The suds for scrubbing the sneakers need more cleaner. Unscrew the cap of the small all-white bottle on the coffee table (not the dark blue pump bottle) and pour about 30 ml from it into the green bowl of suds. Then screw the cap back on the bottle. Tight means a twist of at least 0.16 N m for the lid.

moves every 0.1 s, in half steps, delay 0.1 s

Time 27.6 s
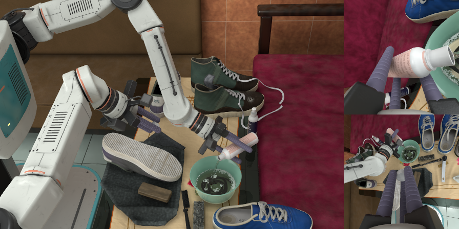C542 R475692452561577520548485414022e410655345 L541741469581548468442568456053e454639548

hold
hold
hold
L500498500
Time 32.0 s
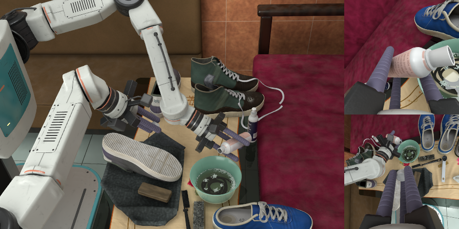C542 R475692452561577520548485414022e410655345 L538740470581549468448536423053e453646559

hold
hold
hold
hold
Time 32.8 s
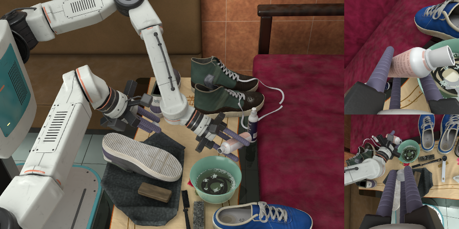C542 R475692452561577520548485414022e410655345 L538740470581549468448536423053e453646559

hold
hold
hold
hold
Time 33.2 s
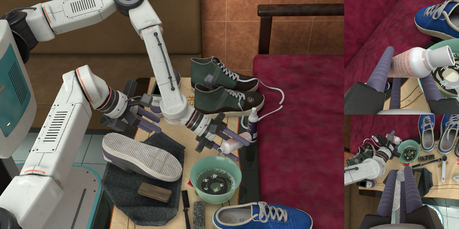C542 R475692452561577520548485414022e410655345 L538740470581549468448536423053e453646559

hold
hold
hold
hold
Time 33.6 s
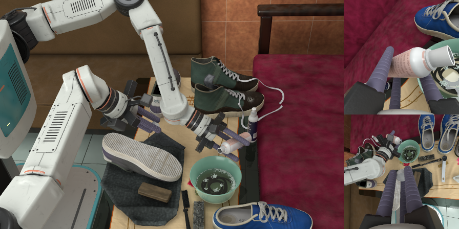C542 R475692452561577520548485414022e410655345 L538740470581549468448536423053e453646559

L496492501491494504500
L492486500481488507500
L488482499476486510500
L484480497472484511500
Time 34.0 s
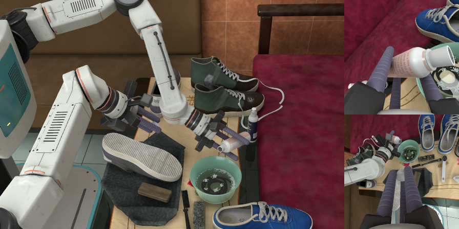C542 R475692452561577520548485414022e410655345 L537739470581549468450529418053e453647561

L482480497470482510500
L479480494470482510500
L477482493469484512500
L475482493471484513500
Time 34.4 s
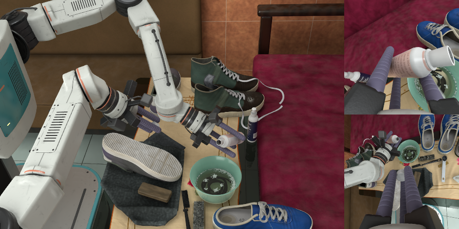C542 R475692452561577520548485414022e410655345 L533735469581548468460506408053e451649566

L474484490472482511500
R499498502 L472484490472482511500
R507498504499502504500 L472486490472482511500
R517496507499502510500e520498518 L470488487472484511500
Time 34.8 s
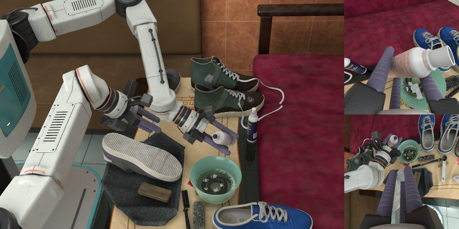C542 R475692452561577520548485414022e410655345 L528732467581549468473482405053e450652570

R530494511496504520500e534488533 L470488487472484511500
R545490517494506527500e550474552 L470490487472482511500
R554488522493506531500e556470564 L468490487470482510500
R558490523492506533500e556468572 L469492485472484511500
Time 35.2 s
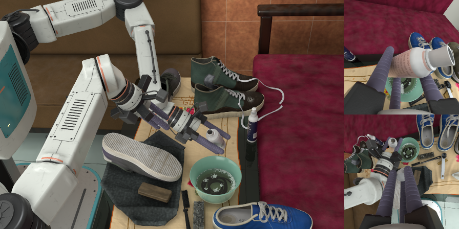C542 R482691454550585517547489413022e417651352 L521730465581549468489460409053e450657572

R557494521491508531500e551468575 L470494483474484509500
R553494519492508529500e548476578 L473496484474484509500
R549504518492508529500 L473494484474486509500
R543518517492508529500 L475496485476486510500
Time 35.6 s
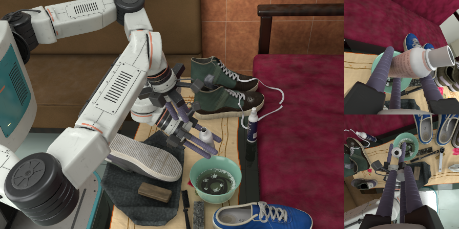C542 R494690459527596509545496411022e429644369 L515729461581549468504441419053e450661572

R534530512492508527500 L476498483477486508500
R517540505493506523500 L476498483477486508500
R502542501493506519500 L481496486481488507500
R497530497494504513500 L488496490486492504500
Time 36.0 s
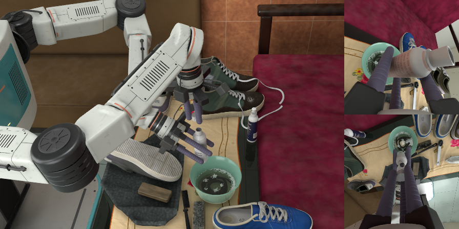C542 R502696462506600502540499408022e436643385 L510729458581549468516428432053e450666570

R496518499498502508500e506516514 L493498494493496504500
R498516499e505522506 L497498497498498501500
R498516499
R498512499
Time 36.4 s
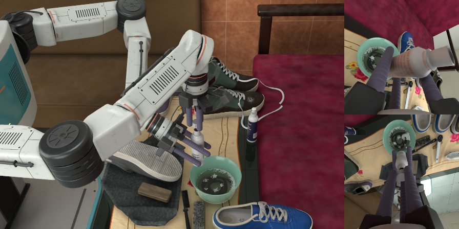C542 R502702462499600499538500408022e438645388 L508728456581549468521424438053e450668570

R498506499
hold
hold
R498500499501500498500
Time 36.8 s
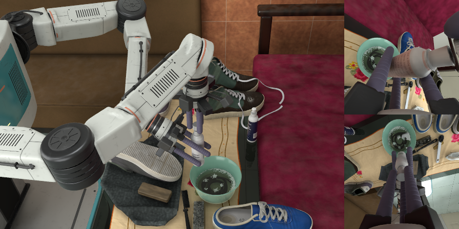C542 R502704462499600499538500408022e438646388 L508728456581549468521424438053e450668570

R499504498501500496500
R499506498
R498508499
R498510499
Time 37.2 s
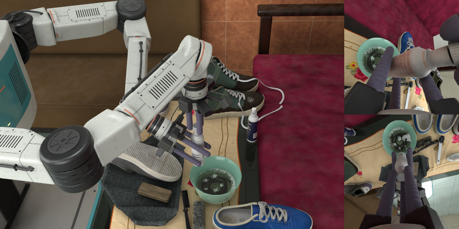C542 R502705461501600500538500408022e437647387 L508728456581549468521424438053e450668570

R498510499
R498510499
R498508499
R498504499
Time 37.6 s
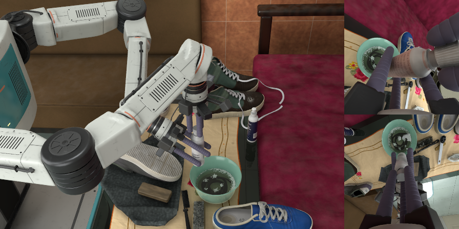C542 R502708461500600500538500408022e438649386 L508729456581549468521424438053e450668570

hold
hold
R498502499500514500500
R498502499500532500500
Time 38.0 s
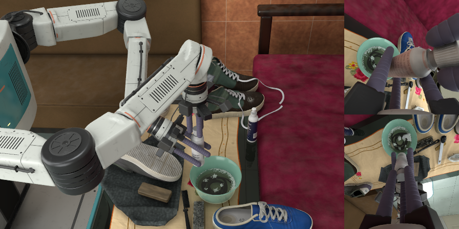C542 R502708461500600500537500407022e438648387 L508729456581549468521424438053e450668570

R498502499500556500500e499488504
R498502499500578500500
R498502499500588500500e498478506
R498502499500590500500
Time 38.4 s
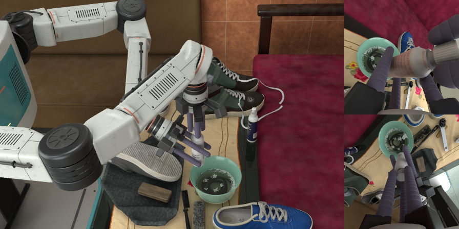C542 R502708461500600500499500400022e437644387 L509729456581549468521424438053e450669570

R498504499500592500500
R498504499500592500500e497470512
R498502499500592500500
R496504499500592500500e498474514
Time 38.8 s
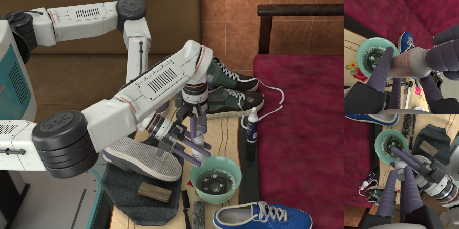C542 R502708461500600500435500424022e436637388 L509729456581549468521424438053e450668570

R496502499500592500500
R498504499499592502500e496472520
R498502499499592502500
R498504501499592502500e496474522
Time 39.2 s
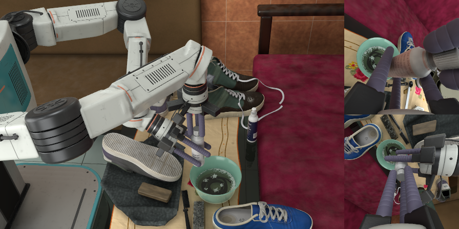C542 R502708461500600500401500483022e434629391 L509729456581549468522424438053e450668570

R496504501500594500500
R496504501500594500500e495474524
R496502501499596502500
R498504499499596502500e496476528
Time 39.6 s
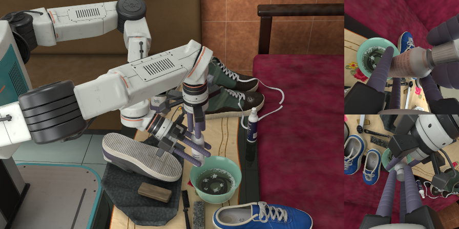C542 R502709461500600500414500551022e432621395 L509729456581549468522424438053e450668570

R498502501500596500500
R496504501502596501500e494476529
R496504501502598501500
R498502501500598500500e492478535
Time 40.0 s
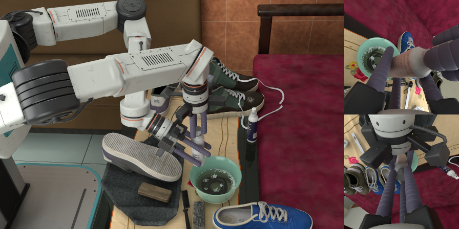C542 R502709461500600500469500595022e430614401 L509729456581549468522424438053e450668570

R498502501499600502500
R496504501502602501500
R498504501502602501500e491480539
R496502501502600501500
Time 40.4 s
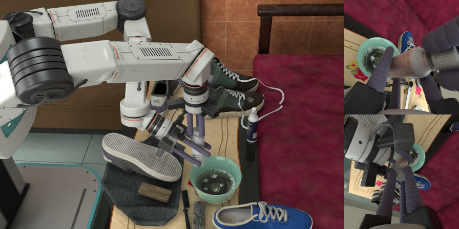C542 R502709461500600500543500590022e427607409 L509729456581549468522425438053e450668570

R498504501500600500500e492486543
R498504501500598500500
R498502501502590501500
R498502501502572501500
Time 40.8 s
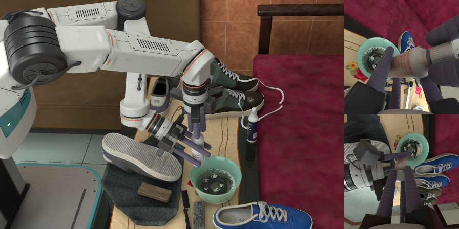C542 R502709461500600500593500537022e424602418 L509729456581549468521425438053e450668570

R498504499500550500500
R498504499500530500500
hold
hold
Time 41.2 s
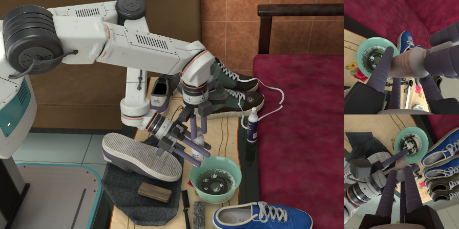C542 R502709461500600501600500501023e422600423 L508729456580549467520424438053e450668571

R498502501500506500510
hold
hold
hold
